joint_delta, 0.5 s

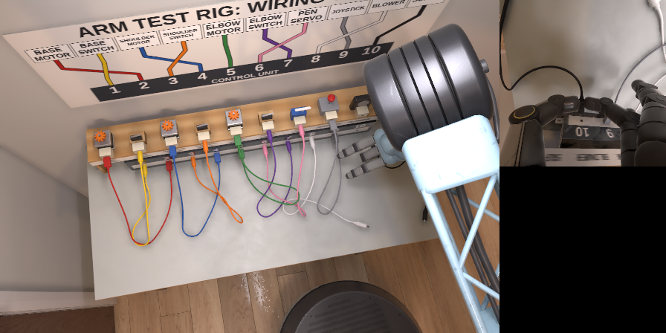R joints -13 65 -33 114 -86 -36 -8, 624 -113 65, 11 12 -99, -9 99 11, 5, tips 0 -17 158, 30 94 176, 0 11 161, -30 95 176. Torso joints 765. Base. Camera 362 338 1157, 28 -8 -96, -27 -96 0

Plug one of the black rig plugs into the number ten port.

R492533522450508522578495t500515491i500500500m500478486r500500499 B500500500
